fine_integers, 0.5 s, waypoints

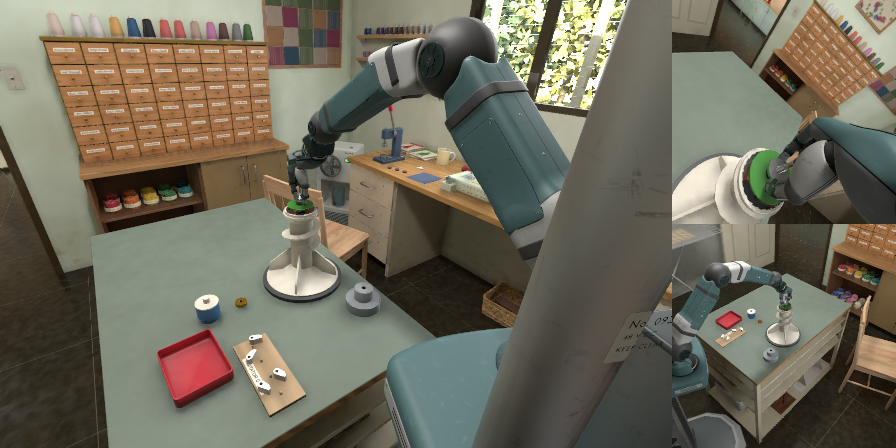R 677 274 270, 0 0 -100, 92 39 -1, 17, tips 15 24 124, 15 69 125, 6 44 73. Base. Camera -176 328 635, 87 -16 -46, -17 -99 2
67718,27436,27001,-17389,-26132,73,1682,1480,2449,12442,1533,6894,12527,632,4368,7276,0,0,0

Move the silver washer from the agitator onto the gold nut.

67707,27393,28388,-17417,-26170,-18,149,1583,3009,12344,1538,6474,12427,633,4377,6886,1,0,2
